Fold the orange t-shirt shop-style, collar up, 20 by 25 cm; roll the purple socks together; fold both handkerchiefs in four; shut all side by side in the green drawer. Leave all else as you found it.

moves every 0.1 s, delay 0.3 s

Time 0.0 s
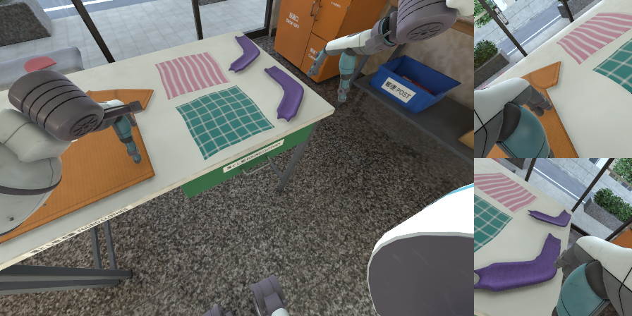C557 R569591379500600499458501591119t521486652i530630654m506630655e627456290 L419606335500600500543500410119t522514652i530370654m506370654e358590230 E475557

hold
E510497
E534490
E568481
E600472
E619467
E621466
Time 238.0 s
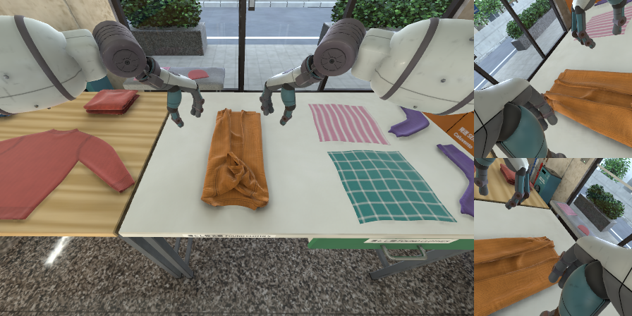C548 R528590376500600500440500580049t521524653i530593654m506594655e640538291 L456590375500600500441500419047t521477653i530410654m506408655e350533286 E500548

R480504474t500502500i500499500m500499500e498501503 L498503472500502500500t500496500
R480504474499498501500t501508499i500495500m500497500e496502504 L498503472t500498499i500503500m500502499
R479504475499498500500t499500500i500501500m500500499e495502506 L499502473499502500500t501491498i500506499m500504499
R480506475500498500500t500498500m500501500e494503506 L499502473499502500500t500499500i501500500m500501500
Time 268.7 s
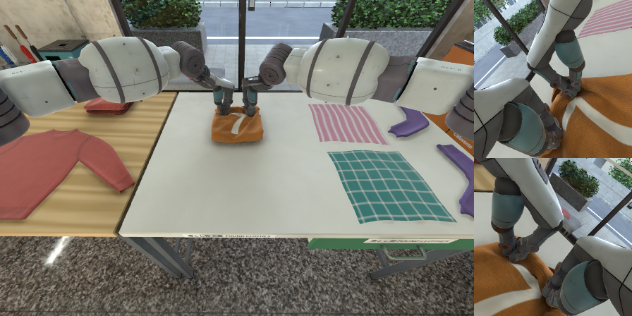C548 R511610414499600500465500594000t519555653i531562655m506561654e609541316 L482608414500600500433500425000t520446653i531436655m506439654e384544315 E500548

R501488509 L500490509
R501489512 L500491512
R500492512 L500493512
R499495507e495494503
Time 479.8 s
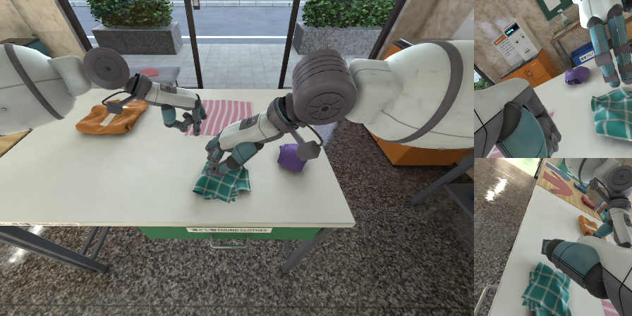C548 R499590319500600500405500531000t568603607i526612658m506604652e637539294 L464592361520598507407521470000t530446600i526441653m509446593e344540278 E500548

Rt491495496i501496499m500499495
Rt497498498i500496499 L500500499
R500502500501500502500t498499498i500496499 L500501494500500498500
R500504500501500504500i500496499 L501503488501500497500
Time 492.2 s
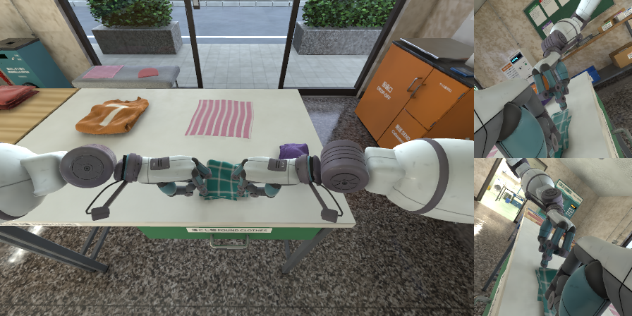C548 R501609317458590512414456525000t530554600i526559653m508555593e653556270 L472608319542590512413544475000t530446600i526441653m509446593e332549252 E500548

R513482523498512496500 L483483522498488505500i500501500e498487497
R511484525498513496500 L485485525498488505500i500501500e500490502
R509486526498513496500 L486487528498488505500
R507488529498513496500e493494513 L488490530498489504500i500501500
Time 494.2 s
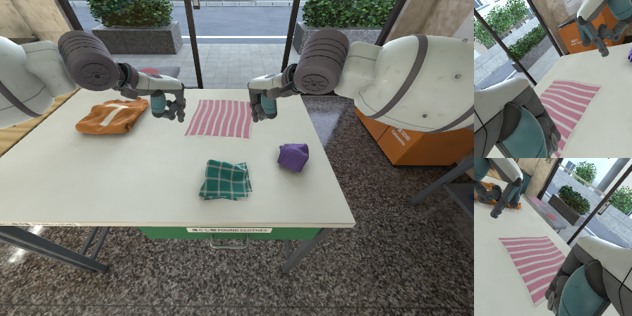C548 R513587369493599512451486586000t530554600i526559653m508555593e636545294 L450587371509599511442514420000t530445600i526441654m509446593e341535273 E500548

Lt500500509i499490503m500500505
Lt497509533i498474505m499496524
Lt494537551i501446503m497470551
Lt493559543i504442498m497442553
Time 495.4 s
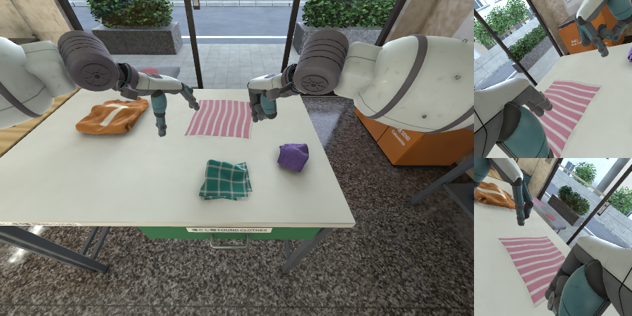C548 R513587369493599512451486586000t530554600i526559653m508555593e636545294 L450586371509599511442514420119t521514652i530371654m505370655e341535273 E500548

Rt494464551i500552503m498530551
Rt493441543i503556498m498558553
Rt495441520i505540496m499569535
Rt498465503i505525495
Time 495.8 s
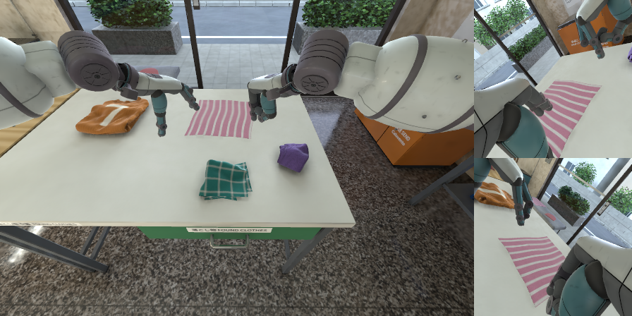C548 R513587369493599512451486586000t528552621i524576658m508555609e636545294 L450586371509599511442514420119t521514652i530371654m505370655e341535273 E500548

Rt499486498m500524501
Rt500495498
Rt500497499
R500500501t500503501i500498501m500499500 L500501501t500495502i500502501m500502500
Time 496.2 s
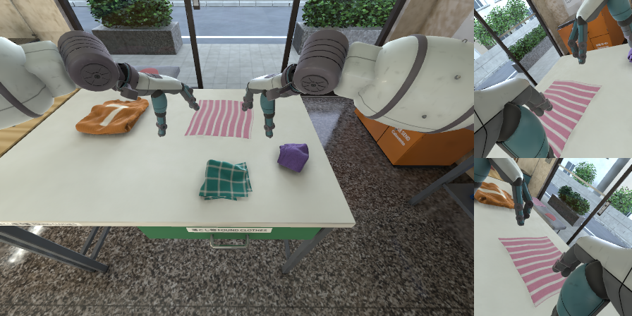C548 R513587369493599512451486586115t522489653i529624655m506626655e636545294 L450586371509599511442514420119t521514652i530372654m505370655e341535273 E500548

R500501504499501500500t500508501i500494501m500494500 L501502504500499500500t500491502i500506501m500505500
R499503508499502500500t500511501i500491501m500491500 L501503508500497500500t500489502i500509501m500508500
R498505512499503499500t500511500i500490500m500489500 L502504513499496501500t500489501i500510500m500510500
R498506515499504499500t499510500i500490500m500489500 L502505516499496501500t500492500i500509500m500511500
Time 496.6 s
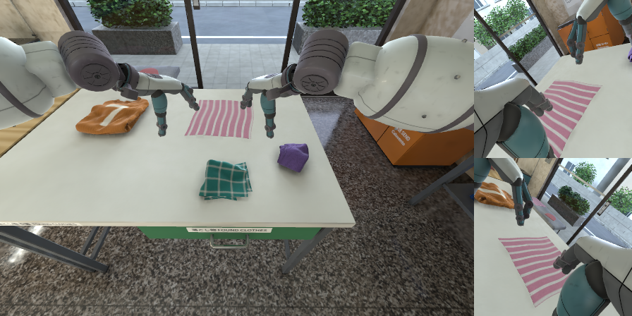C548 R513587369493599512451486586119t522488652i530628654m506629655e636545294 L450587371509599511442514420119t521511652i530373654m505371655e341535273 E500548

R498505517499505500500t499511500i500490500m500489500 L502505517499496501500i500509500m500511500
R498505517499505500500t500511500i500490500m500489500 L502505517499496501500t500507499i500510500m500511500
R498505517499505499500t500512500i500490500m500489500e489498510 L502505517499495500500t500513498i500509500m500511500e508498513
R497506517499505499500t500511500i500490500m500489500 L502506517499495500500i500509500m500511500
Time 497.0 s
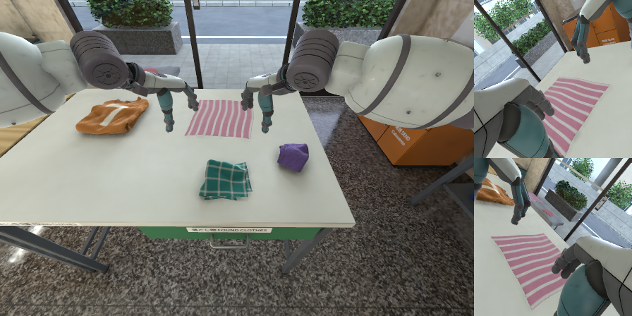C548 R512589374494599511455488589092t521502653i530614655m506616655e633546297 L451588377507599510446513417093t521498656i530386655m505383655e344536277 E500548

R497506517499505499500t500510500i500490500m500489500 L502505518499495501500i500509500m500511500
R498506517499505500500t500509500i500489500m500489500 L502505518499496501500i500510500m500511500
R498505518499505500500t500509500i500489500m500489500 L503505518500496501500i500511500m500511500
R498505517499505499500t500507500i500494500m500495500 L502506518500495501500i500506500m500506500
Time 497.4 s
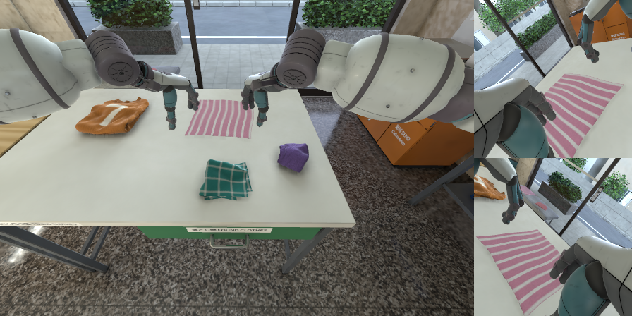C548 R512591381496600509462490592065t521516653i530602655m506602655e629546302 L452591384506599509452510413091t521509653i529397655m505397655e347536283 E500548

R497506517499505499500t500502500i500495500m500495500 L503505517499495501500i500506500m500506500
R498506517499505500500t500502500e488499509 L502505517499495501500t500494501i500504499m500501499
R497506517499505500500t500504499i500494499m500497499 L502505518499496500500t500483503i500510498m500504499
R498505517499505499500t500501500i500499500m500499500 L502506518499496500500t500497500i500501500m500501500e511499512
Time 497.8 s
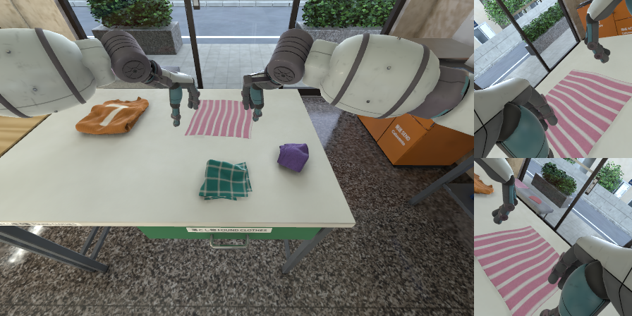C548 R511593389497600507469493595044t521526653i530590655m506591655e624548306 L453593392504600507458509410081t521510653i529408655m506408655e352537288 E500548

R498507517499504499500t500501500i500501500 L502506518500495501500t500499499
R498506518499504500500 L502505518500495501500t500500498
R498507517499505500500 L503506517499495501500t500494499
R497507516499505499500 L502506517499495501500t500491500
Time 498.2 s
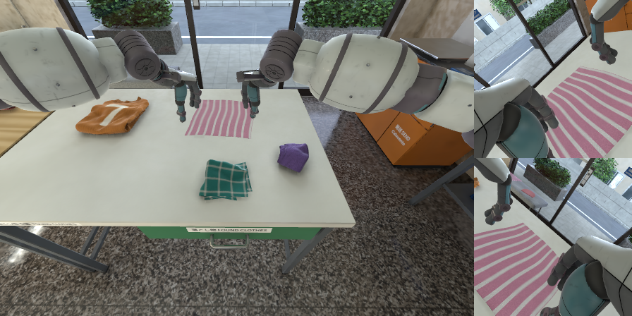C548 R510596396499600505476495597039t521528653i530586655m506588654e618548310 L454595400503600505464506407067t521501655i529414654m506412654e357537294 E500548

R497507516499505499500 L502507517500496501500t500490500
R498508516499505499500 L501508517500496501500t500489500
R499510515499504500500e489501506 L502510515499496500500t500488500e511501510
R498512513499504500500 L501512514499497500500t500488500
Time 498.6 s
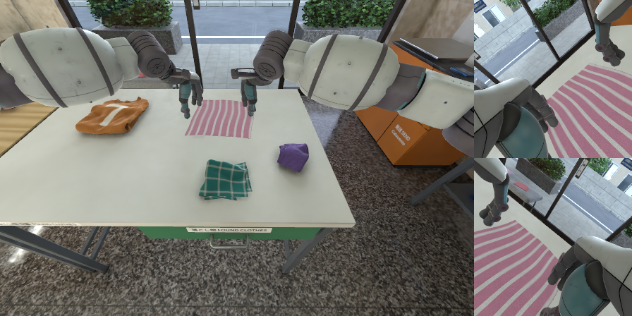C548 R509599403499600502482497598040t521528653i530588655m506588655e612549313 L454598407502600504471504404063t521495653i529412655m506411655e362538299 E500548

R499514511 L501514512500497500500t500488500
R499515509500503500500 L501515510t500496500i500502500m500502500
R500515508499503500500 L500515508500498501500t501486498i500510498m500505499
R500513507499502500500 L500513507t500499500i501500500m501500500
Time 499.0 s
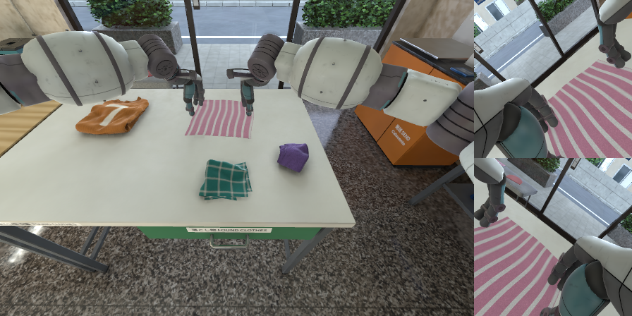C548 R508604409500600500489500599040t521528653i530588655m506588655e607550316 L455602413501600503475503403049t521481653i529412655m506411655e367539304 E500548

R500511505500502500500 L500510506500498500500t500497500m500498500
R499507504 L501507505i500494501
R499503502 L500504502
hold
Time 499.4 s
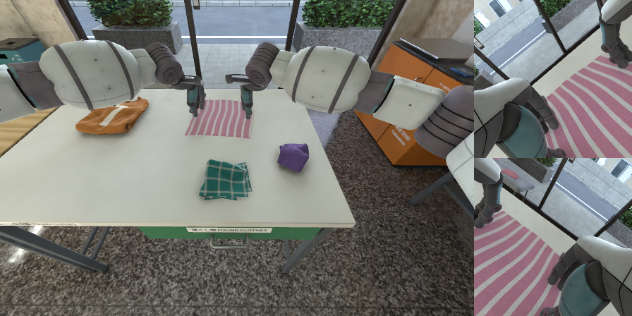C548 R508610413500600499492501600040t521528653i530588655m506588655e604553317 L455609417501600502478502402037t522472653i530416654m506414654e371542306 E500548

L500500500
R500500500
hold
hold
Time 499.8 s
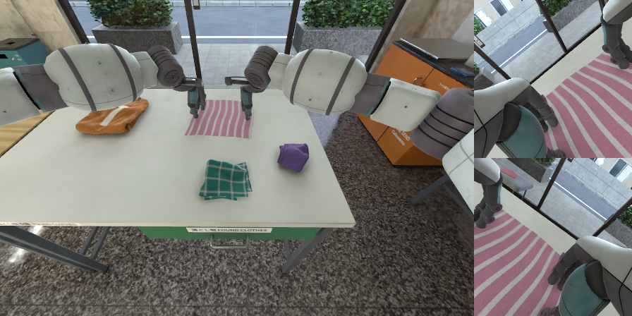C548 R508611413500600499493501600040t521528653i530588655m506588655e603554318 L455610418501600502479503402041t522473653i530412655m506411654e371543307 E500548

R500503500 L500502500
R500505500 L500504500
R500506500 L500506500
R500506500e499499501 L500506500
R500506500 L500506500e501498501
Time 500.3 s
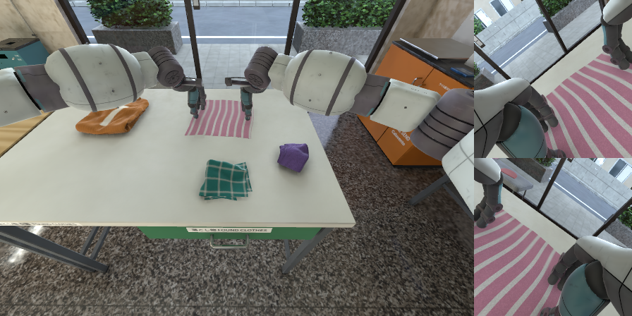C548 R508612414500600500493500600040t521528653i530588655m506588655e603555318 L455611418501600502479503402041t522473653i530412655m506411654e372543307 E500548

R500505500 L500505500e501498501
R500504500
hold
hold
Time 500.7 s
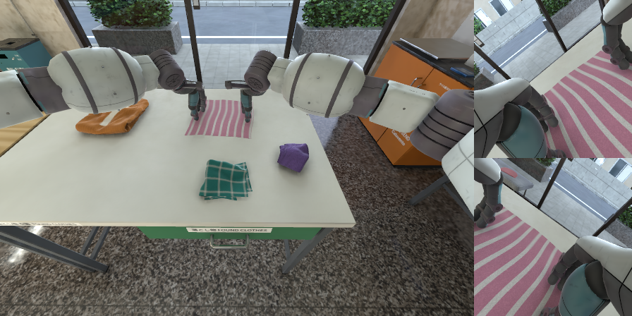C548 R508614414500600500493500600040t521528653i530588655m506588655e603555318 L455613418501600502479502402041t522473653i530412655m506411654e372544307 E500548

R500503500498500499500t500499500m499500500
hold
R500503500498500500500 L500504500500500500500
hold
hold
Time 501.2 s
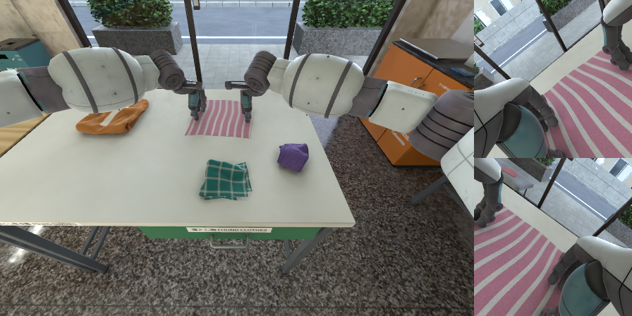C548 R508614414500600499493501600040t521528653i530589655m506588655e602555318 L455613418501600502479502402040t521472653i530412655m506411654e372544307 E500548

Rt500502500i500497500m500498500 Lt500498500i500503500m500502500
Rt500505500i500494500m500495500 Lt500495500i500506500m500505500
Rm500495500 Li500506500
R501504500t500504500i500494500m500495500 Li500506500m500505500
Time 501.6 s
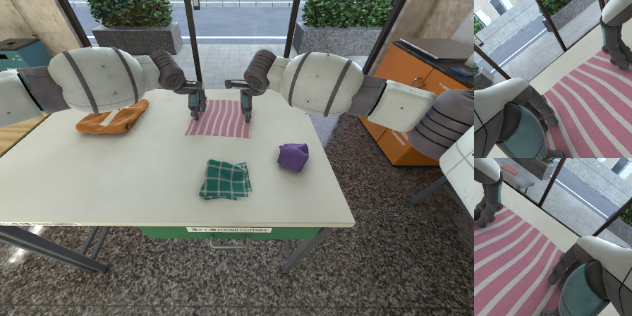C548 R508614414500600498493502600041t521527653i530589655m505588655e602555318 L455613418501600502479502402040t521472653i530412655m506411654e372544308 E500548

Rt500504500i500494500m500495500 Lt500495500i500506500m500505500
Rt500504500i500494500m500495500 Li500506500m500505500
Rt500504500i500493500m500495500 Lt500495500i500507500m500505500
R500504500t500504500i500493499m500494500 Lt500494500i500507500m500505500
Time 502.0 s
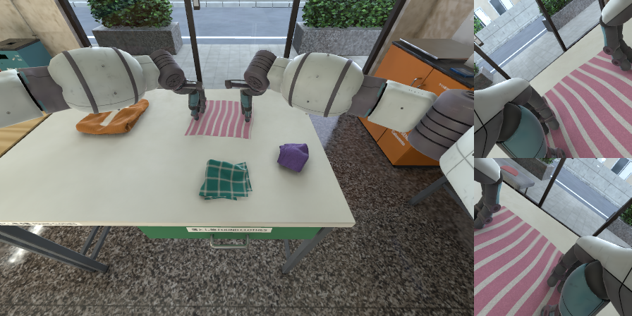C548 R508614414500600498493502600030t521532653i530583655m505583655e602555318 L455613418501600502479502402031t521470653i530419655m506417654e372544308 E500548

Rt500504500i500492499m500494500 Lt500494500i500507500m500505500
Rt500504500i500493500m500494500 Lt500493500i500507500m500505500
Rt500504500i500495500m500495500 L500504501t500492499i500507499m500505500
Rt500504500i500494500m500495500 Lt500492499i500507499m500505500
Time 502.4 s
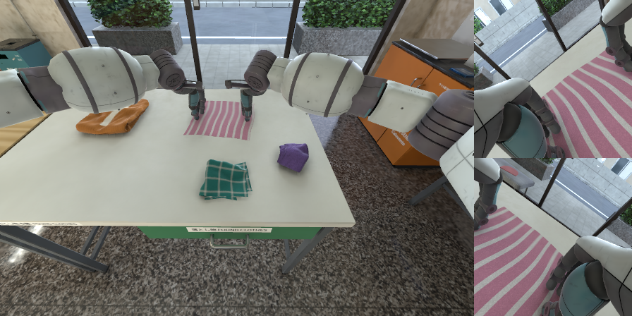C548 R508614414500600498493502600018t522537653i530576655m505576655e602555318 L455613418501600502479502402021t521467654i530427655m506423655e372544308 E500548

Rt500504500i500493500m500494500 Lt500492499i500507499m500505500
Rt500505500i500494500m500495500 Lm500505500
Rt500505500i500493499m500494500 Lt500494500m500505500
Rt500505500i500494499m500494500 Lt500495500m500505500
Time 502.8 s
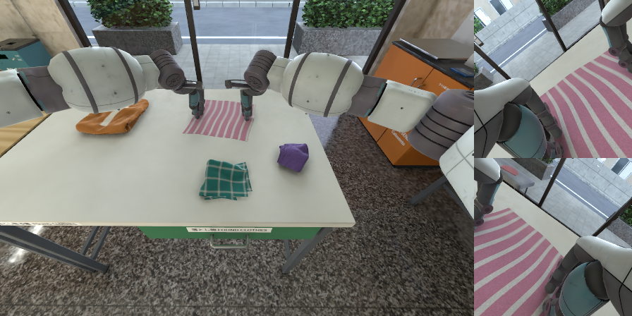C548 R508614414500600498493502600007t522542653i530569655m505569655e602555318 L455613418501600502479502402007t521460653i530436655m506430655e372544308 E500548

Rt500505500 Lt500494500m500506500
Rt500505500i500497499 Lt501493500
Rt500506500 Lt501492500
Rt500507499 Lt501491499
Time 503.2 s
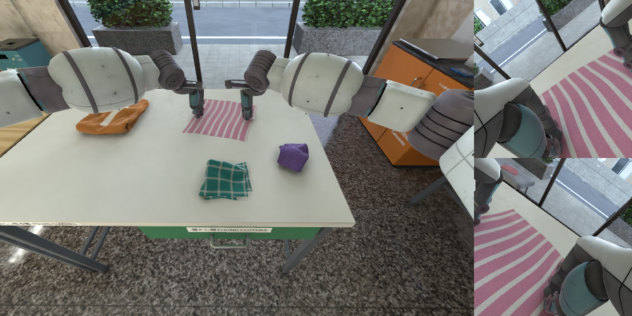C548 R508615414500600497493503600000t522547654i530563655m505561655e602555319 L455613418501600502479502402000t521456654i530439654m506436655e372544308 E500548

Rt500508498i500495499m501498499 Lt500494498i500502499
Rt502520493i499486495m501494497 Lt502483494i500510496m501504498
Rt503531486i498478490m501490494 Lt503472488i499519492m501508495
Rt504535484i498476489m501490494 Lt505465484i498524489m501511494
